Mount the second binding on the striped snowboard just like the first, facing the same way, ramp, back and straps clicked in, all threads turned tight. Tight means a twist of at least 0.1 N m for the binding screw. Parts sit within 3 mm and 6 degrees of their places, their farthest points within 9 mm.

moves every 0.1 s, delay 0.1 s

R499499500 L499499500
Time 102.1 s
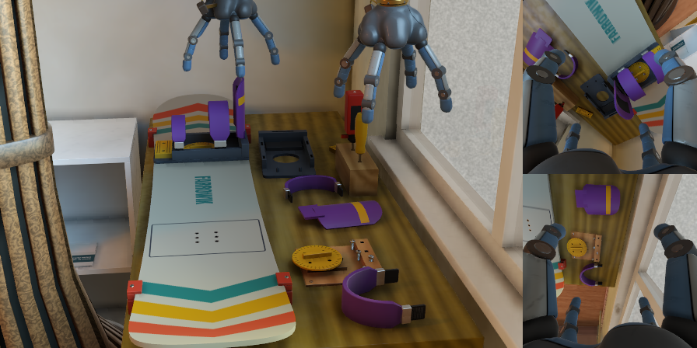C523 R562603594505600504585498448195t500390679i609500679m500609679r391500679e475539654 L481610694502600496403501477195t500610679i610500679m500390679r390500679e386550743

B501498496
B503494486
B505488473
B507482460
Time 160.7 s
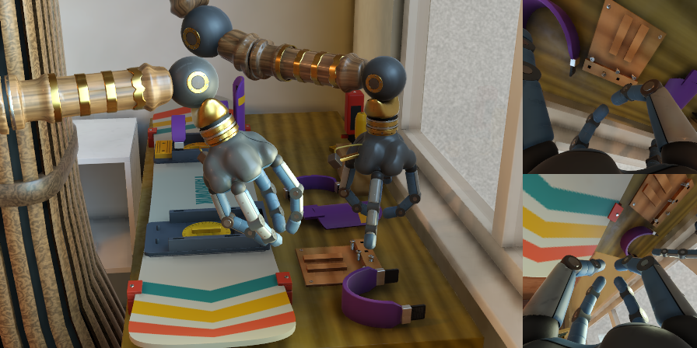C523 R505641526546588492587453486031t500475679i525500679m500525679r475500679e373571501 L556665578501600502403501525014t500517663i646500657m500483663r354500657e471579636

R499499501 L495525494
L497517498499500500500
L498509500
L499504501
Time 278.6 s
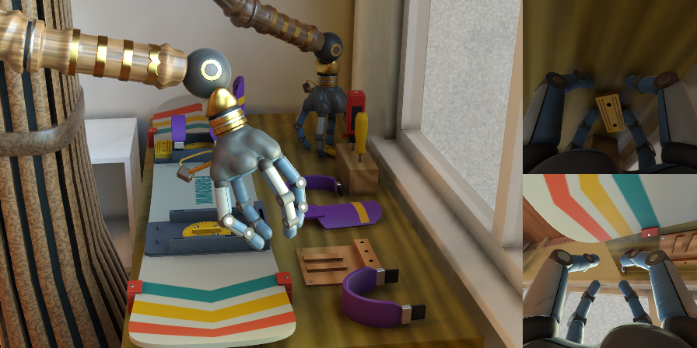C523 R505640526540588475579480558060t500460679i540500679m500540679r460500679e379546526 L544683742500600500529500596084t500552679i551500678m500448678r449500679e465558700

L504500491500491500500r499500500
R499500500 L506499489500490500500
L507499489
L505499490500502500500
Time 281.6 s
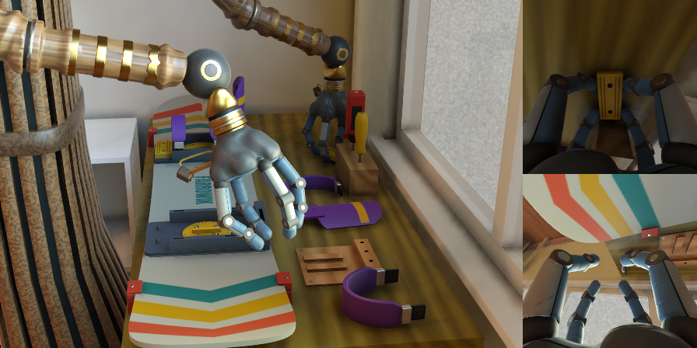C523 R505641526540588475579480558060t500460679i540500679m500540679r460500679e379546526 L548683730500600500542500591069t500544679i544500678m500455678r455500679e465558697

Lt500501500i501500500r505500500
Lt500497499i497500499r503500499
Lt500490497i489500496m500510496r511500496
Lt500486495i481500493m500517493r518500493
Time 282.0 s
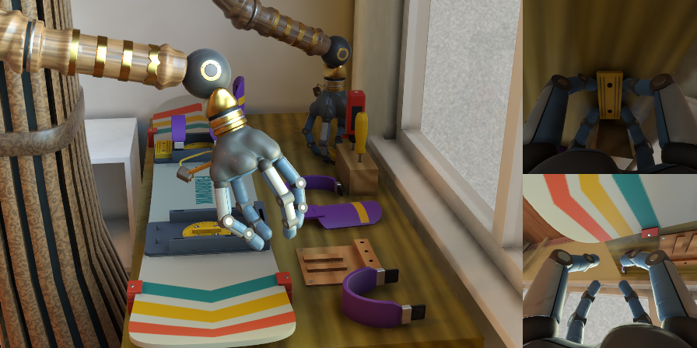C523 R505641526540588475579480558060t500460679i540500679m500540679r460500679e379546526 L548683729500600500541500591066t500543679i544500678m500457679r457500679e465558696

Lt500486495i480501492m500520492r520499492
Lm499518493
Li482502493
Lr517498493
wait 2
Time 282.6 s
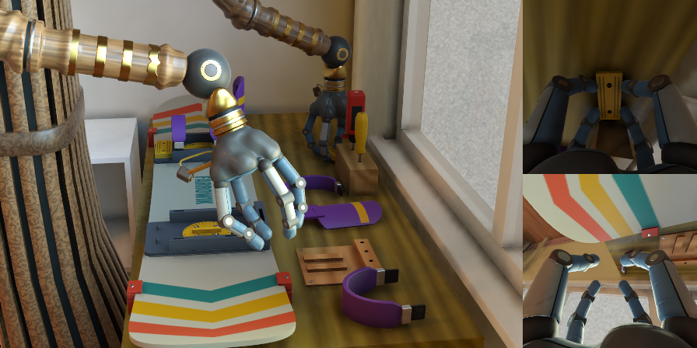C523 R505641526540588475579480558060t500460679i540500679m500540679r460500679e379546526 L548683729500600500541500591061t500540678i541499678m501459677r460501678e465558696

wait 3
Li482503493m497517494r517497493
hold
hold
L499496500
L499492500
L499485500i482504493r517496493
L499478500
L499468501
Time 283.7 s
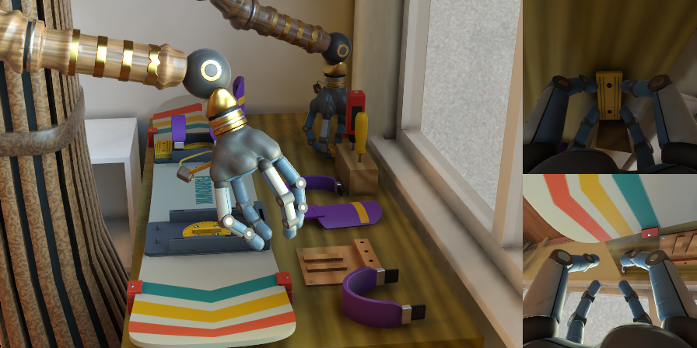C523 R505641526540588475579480558060t500460679i540500679m500540679r460500679e379546526 L548678729500600500541500591061t500540678i541499678m501459677r460501678e461560695

L499459501
L499453501499501500500
L499449500e489504494
L499447501e492502494
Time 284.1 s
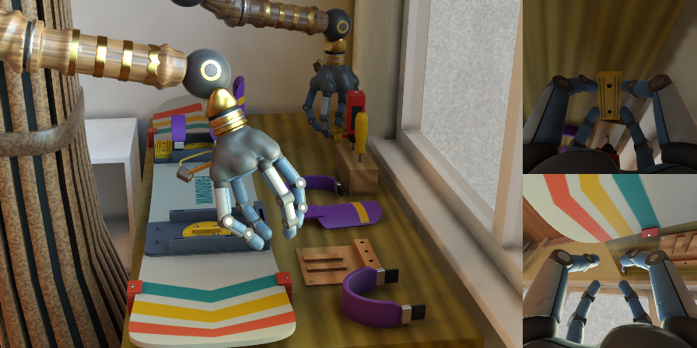C523 R505641526540588475579480558060t500460679i540500679m500540679r460500679e379546526 L548656730501600500542500591061t500540678i541499678m501459677r460501678e452564693

L499447500m496517493r517495493
L498448499
L496451498
L492459491500501501500
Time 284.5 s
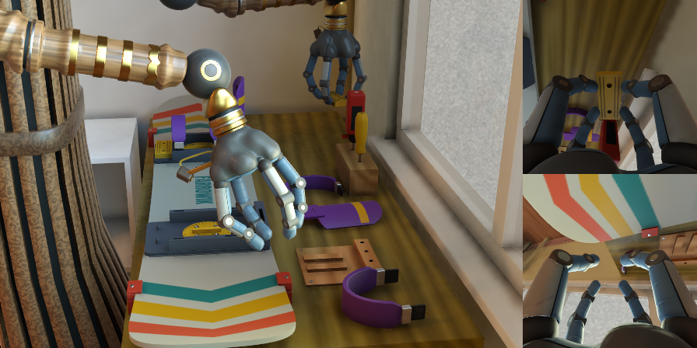C523 R505641526540588475579480558060t500460679i540500679m500540679r460500679e379546526 L547636729501600500542500591061t500540678i541499678m501459677r460501678e449565692

L487468483
L480480473499502501500
L475489465499502501500
L472496459500502501500
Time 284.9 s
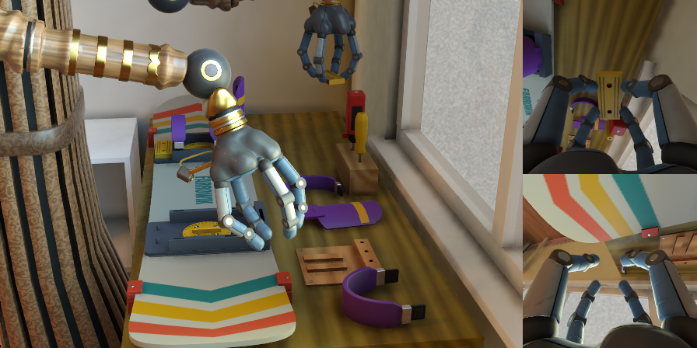C523 R505641526540588475579480558060t500460679i540500679m500540679r460500679e379546526 L539624718501600500544500590061t500540678i541499678m501459677r460501678e438567692

L471499456500502500500
L470500456499502500500
L469501456499503501500i481505493m495517493r517494493
L469501456
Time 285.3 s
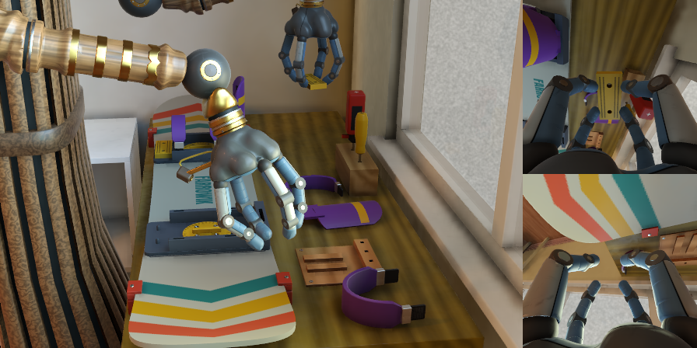C523 R505641526540588475579480558060t500460679i540500679m500540679r460500679e379546526 L527623701501600501546499589061t500540678i541499678m501459677r460501678e422569695

L470500456499502501500
L470500456499502500500
L470500455499502500500
L470500455499503501500
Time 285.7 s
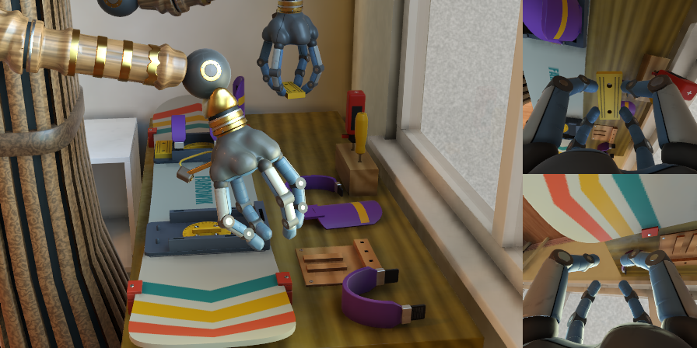C523 R505641526540588475579480558060t500460679i540500679m500540679r460500679e379546526 L513623682501600501549499587061t500540678i541499678m501459677r460500678e410569700

L470500456
L470500456499502500500
L470500456499502500500e490498509
L470500456499503501500
